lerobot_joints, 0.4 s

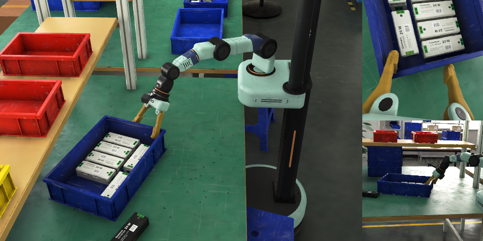R joints -38 69 37 8 40 -13, 477 346 80, 39 42 -82, 72 -69 -1, 100. Torso joints 640. Camera 190 1581 1038, 10 -80 -59, -99 -10 -3
{"j1.pos": -37.6, "j2.pos": 69.0, "j3.pos": 37.0, "j4.pos": 8.4, "j5.pos": 39.9, "j6.pos": -13.0, "grip.pos": 100, "t1.pos": 639.5}

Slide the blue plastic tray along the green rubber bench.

{"j1.pos": -39.4, "j2.pos": 67.9, "j3.pos": 43.6, "j4.pos": 10.4, "j5.pos": 27.7, "j6.pos": -14.4, "grip.pos": 100, "t1.pos": 639.4}
